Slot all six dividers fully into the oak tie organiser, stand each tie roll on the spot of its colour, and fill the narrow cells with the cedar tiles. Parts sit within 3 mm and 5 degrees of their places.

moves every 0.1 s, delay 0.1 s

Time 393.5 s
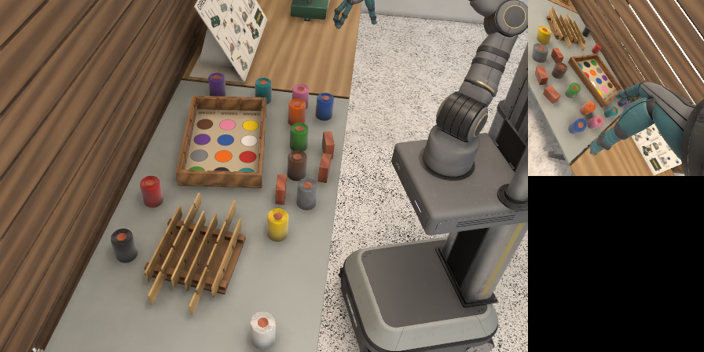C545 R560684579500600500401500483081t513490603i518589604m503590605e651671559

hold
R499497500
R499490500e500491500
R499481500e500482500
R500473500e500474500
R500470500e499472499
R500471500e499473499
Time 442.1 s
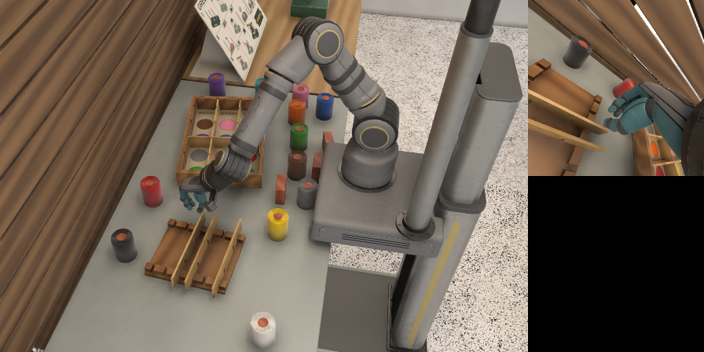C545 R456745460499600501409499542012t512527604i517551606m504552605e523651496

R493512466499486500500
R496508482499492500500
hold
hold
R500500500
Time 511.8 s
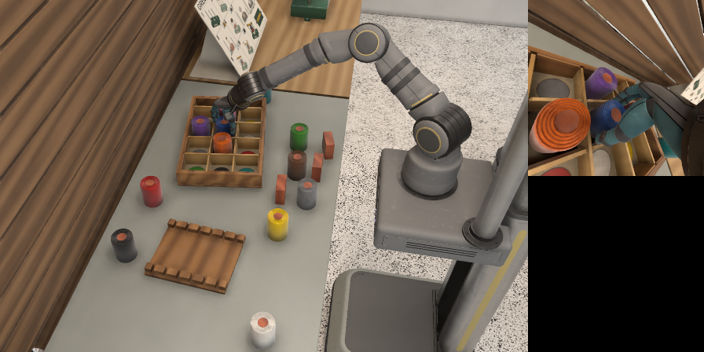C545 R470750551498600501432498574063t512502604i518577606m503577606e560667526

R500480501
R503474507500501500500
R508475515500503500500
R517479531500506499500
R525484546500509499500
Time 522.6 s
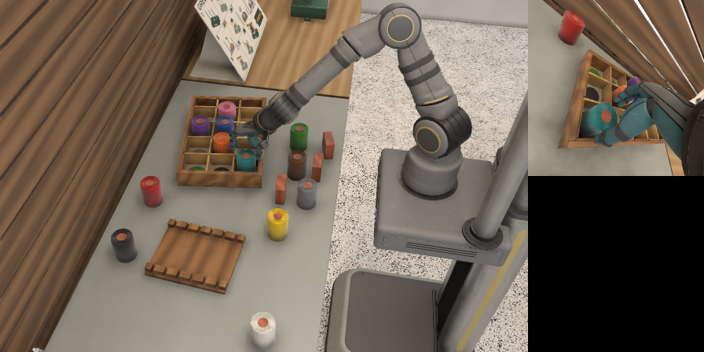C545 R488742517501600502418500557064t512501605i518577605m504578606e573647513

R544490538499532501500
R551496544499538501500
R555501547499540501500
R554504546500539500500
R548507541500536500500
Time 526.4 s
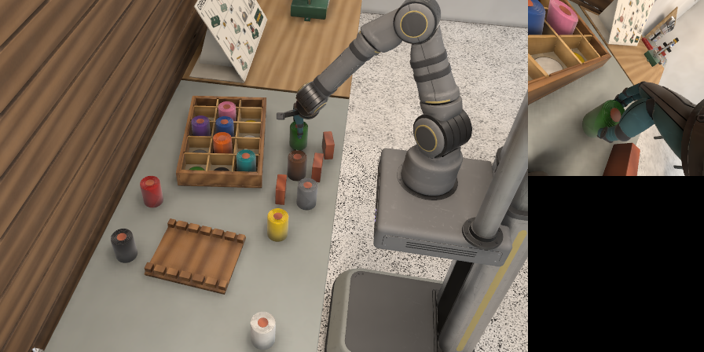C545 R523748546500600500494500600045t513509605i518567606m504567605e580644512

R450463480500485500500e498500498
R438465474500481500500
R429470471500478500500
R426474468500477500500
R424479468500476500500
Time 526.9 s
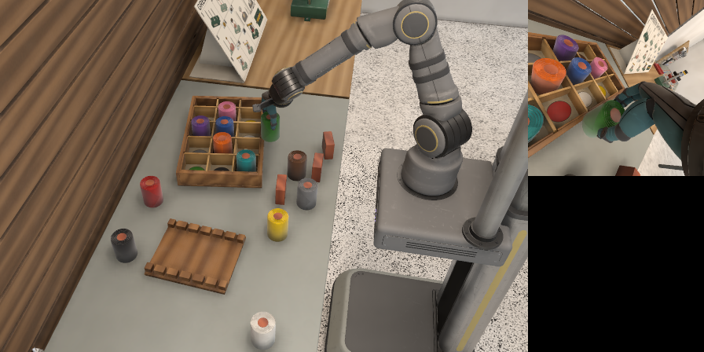C545 R496732535500600500466500594045t513509605i518567605m504567605e575646512

R423483468500476500500
R423487468500476501500
R425491469500477501500
R432498471500479501500
R441504475500481501500
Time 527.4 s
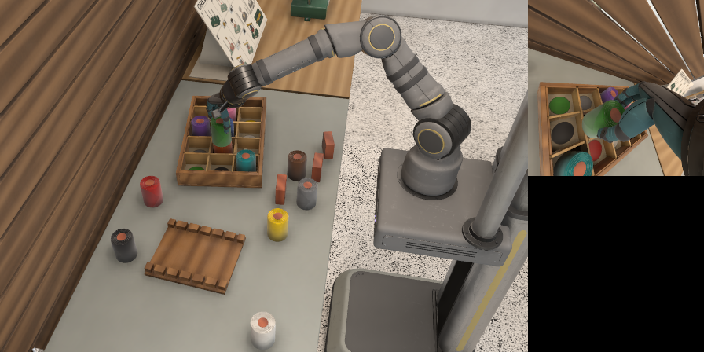C545 R466726523501600500438501579045t513509605i518567605m504567605e561657515

R457511482500486501500
R472514489500491501500
R486512495
R494507498
hold
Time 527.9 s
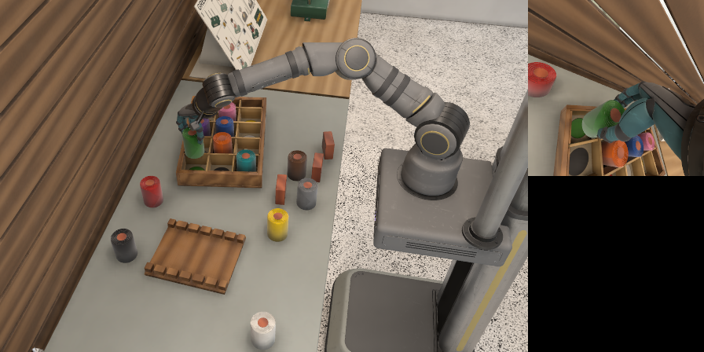C545 R451730517501600500426501568045t513509605i518567605m504567605e549670512

Rt500518497
hold
R500500501
R500505501501500501500
R499512501
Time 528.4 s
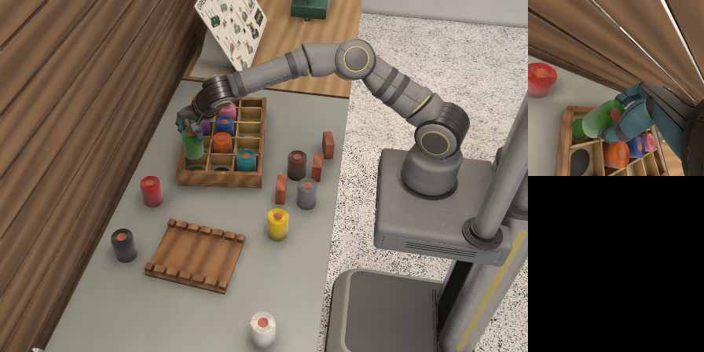C545 R451731517500600500426500568045t512509604i518567605m504567605e549670512

R499520501
R499526501
R500530500
R501531500
R501528500
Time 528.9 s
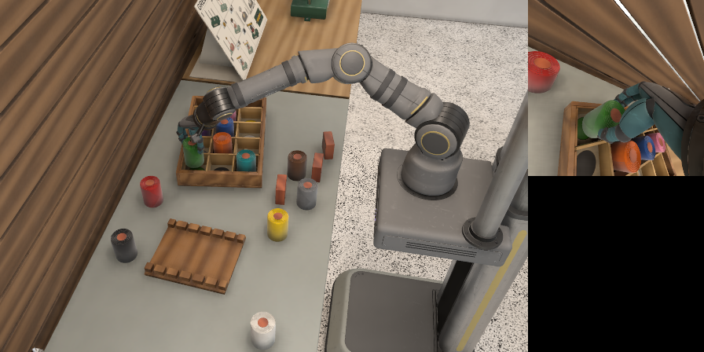C545 R451741517499600501426499568045t512509604i518567605m504567605e547673513

R500523500
R500517500
R500513500
hold
R500503500
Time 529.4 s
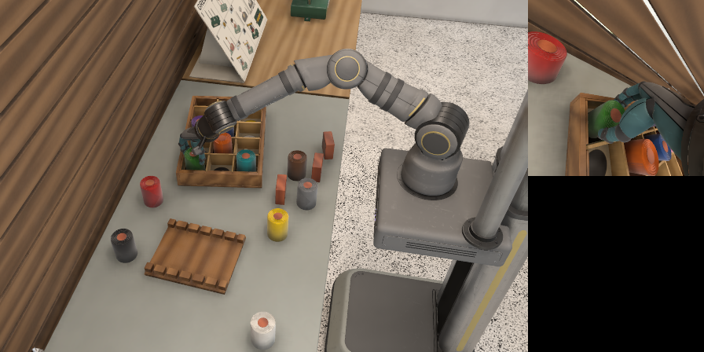C545 R451750517499600501426499568045t512509604i518567605m504567605e545677513

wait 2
Rt501509499i500494499m500497499
Rt501500500i500500501m500499500
Rt500499500i500501500m500501500
Rt500499500i500502500m500502500
Rt500498500i500502500m500503500
Rt500498500i500503500m500503500
Rt500493500i500508500m500509500
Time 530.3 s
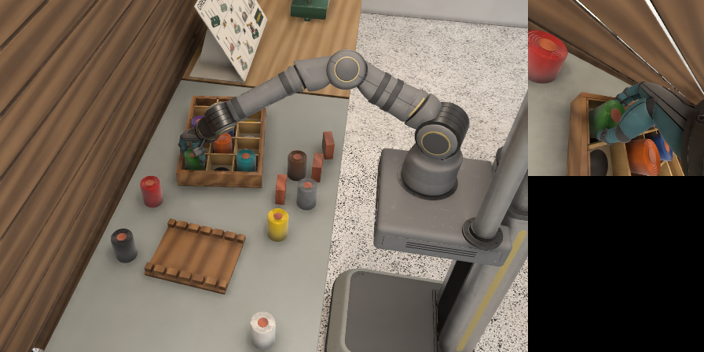C545 R451750517499600501426499568051t512506604i518570606m503569606e545677513

Rt500495500
Rm500506500
hold
R500494500t501500500
R500484500
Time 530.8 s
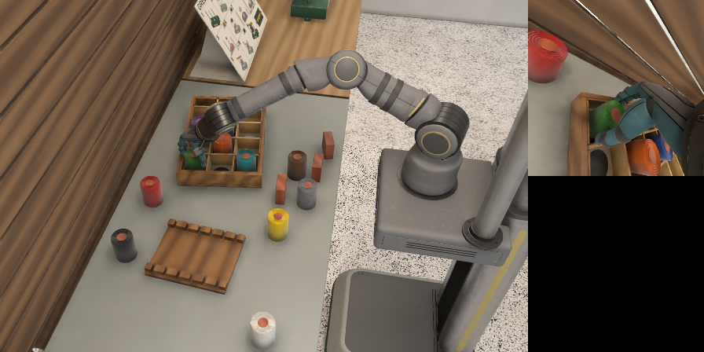C545 R451750517499600501426499568063t512501604i518577606m503577606e545677513

R504475497
R510471492
R522474481
R536479467500501500500
R549485455
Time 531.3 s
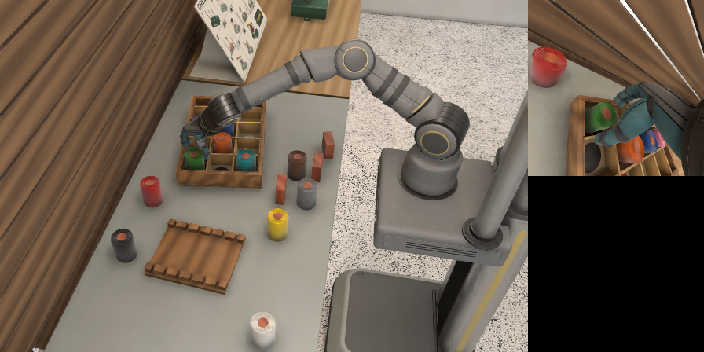C545 R457739511499600501426499568063t513501604i518577605m503577606e551667512

R558491446500502499500
R563496443500502499500
R564501441500502499500
R565504442500502499500
R564506442499502499500
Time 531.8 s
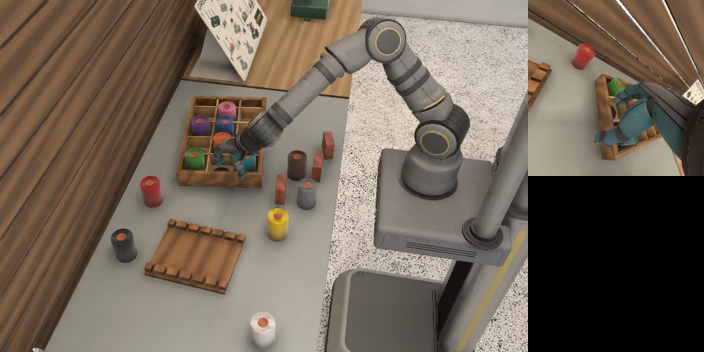C545 R483737487499600501428498570063t513501604i518577605m503577606e563651503

R560508446499502499500
R553510451499502499500
R543511460
R532512471
R520510482
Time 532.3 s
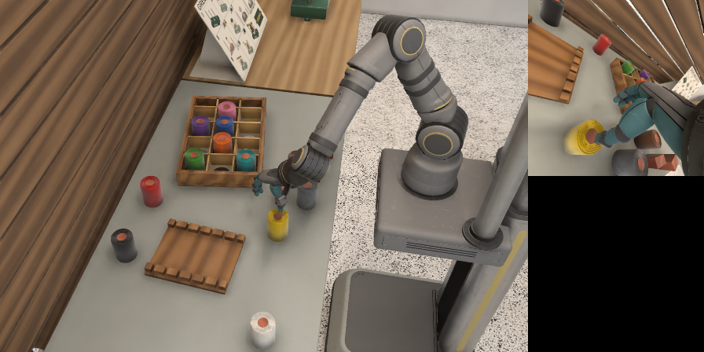C545 R504741467499600500430499571063t513501604i518577605m503577606e567646495

R510507491
hold
hold
hold
R500510500e490507503
R500520500
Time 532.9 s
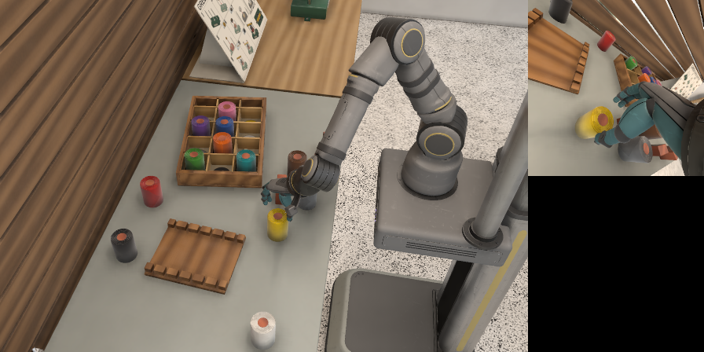C545 R507743465500600500430500571063t513501604i518577605m503577606e566647494

R500526500
R500523500
R500515500
R500507500
hold
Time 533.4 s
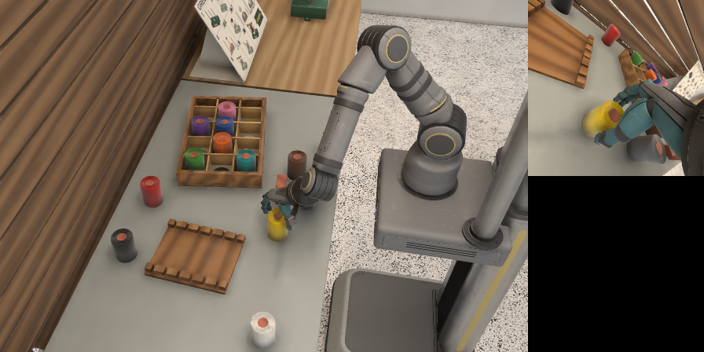C545 R507752464500600500430500571063t513501604i518577605m503577606e560651495

hold
Rt500504500i500498500m500498500
Rt500506500i500496500m500495500
Rt500506500i500496500
Rt500506500i500496500m500495500
Rt500505500i500496500m500495500
Rt500505500i500495500m500495500
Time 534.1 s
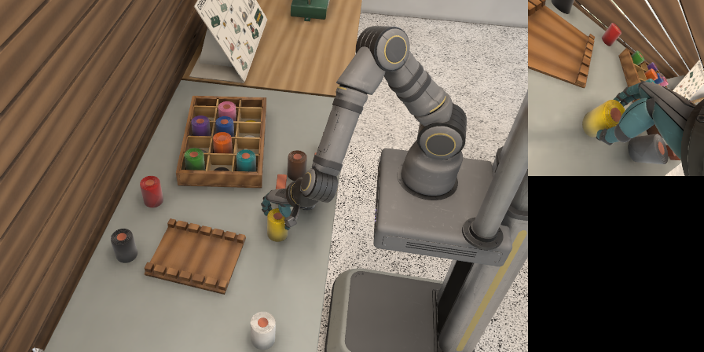C545 R507752464500600500430500571053t513507604i518573605m503573606e560651494

Rt500505500i500495500m500495500
Rt499500500i500499500m500500499
Rt500506500i500497500m500498499
Rt500513499i500493500m500496499
R500498500t501518498i499490499m500494499
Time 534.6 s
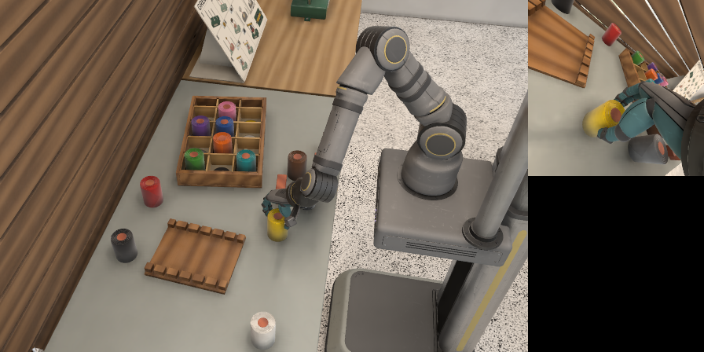C545 R507752464500600500430500571048t513509604i518570606m503570605e560651494

R500490501500501500500
R499479504t501517498i499489499m500493499
R497467516500502500500
R494461531500503500500t501517497
R490461551500505500500m501493499
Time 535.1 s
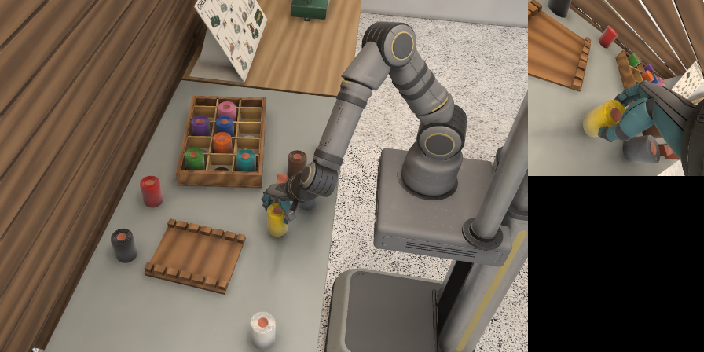C545 R506744467500600500431500572045t513511605i518569606m503569605e567646496

R488465565500507500500
R486472575500508500500
R485477578500508500500
R484482580500508500500
R484485581500509500500
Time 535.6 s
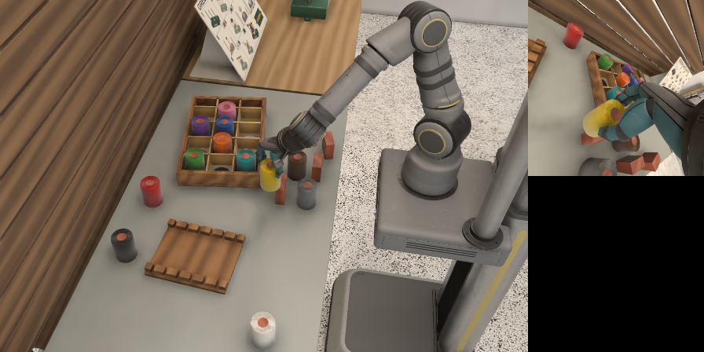C545 R501731496500600500439500579045t513511604i518569606m503569605e581640499

R485488581501509500500
R485490581501509500500
R485493581501508500500
R485495581500508500500
R485498580500508500500
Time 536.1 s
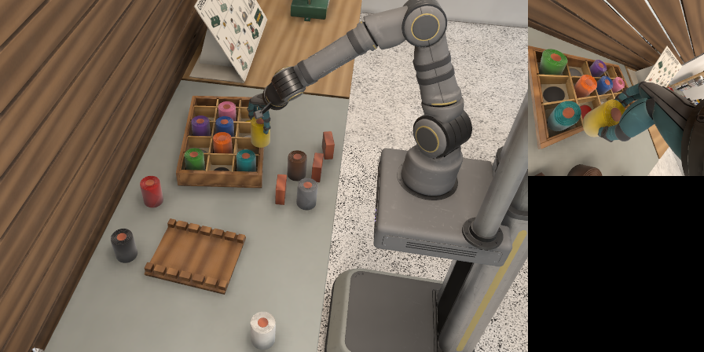C545 R495726531500600500449500586045t513511604i518569606m503569605e579643509

R485501578500509500500e485523537
R486504571501508500500e485525535
R488508561501507501500
R491511544
R494513529501503501500
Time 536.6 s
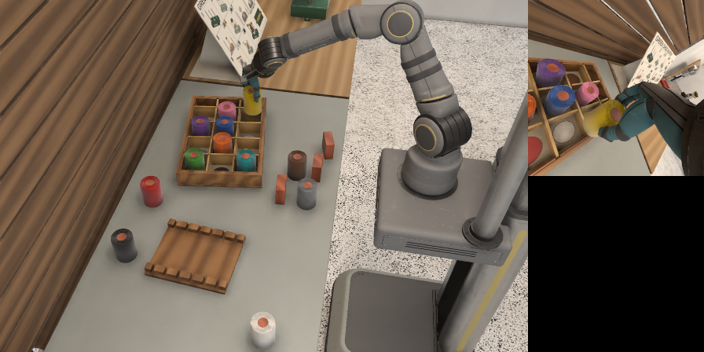C545 R489728562501600500460501592045t513511604i518569606m503569605e573654523

R497509515
R498505506
hold
hold
hold
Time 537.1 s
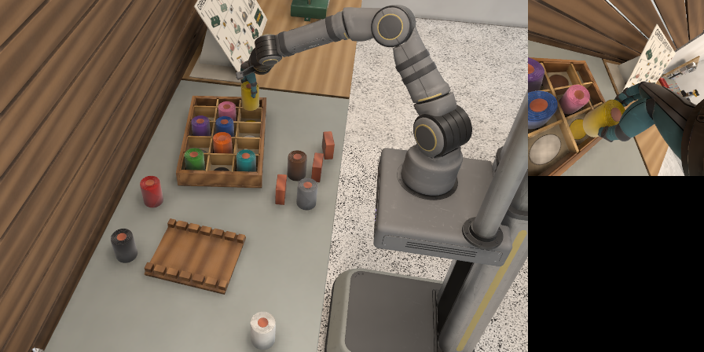C545 R488731568500600500462500592045t513511604i518569606m503569605e571656525

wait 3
R500499499
hold
hold
R500500500
hold
hold
R500506501499500500500
R500512501499500501500
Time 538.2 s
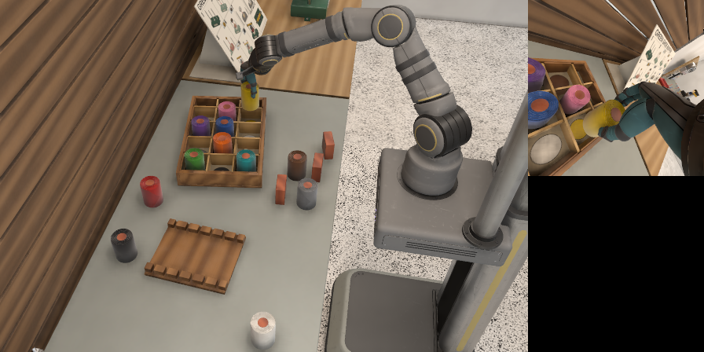C545 R488731568500600500462500592045t513511604i518569606m503569605e571656525

R500521501
R500527500
R500530500
R500531500
R500528500
